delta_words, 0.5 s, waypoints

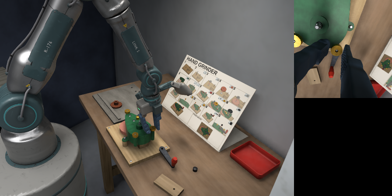R 40 646 800, 12 99 7, 86 -14 49, 30. Base. Camera 759, 0 54 84, 100 -1 0

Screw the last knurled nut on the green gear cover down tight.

R left 13 down 1 away 8 ccw 60 B500500500
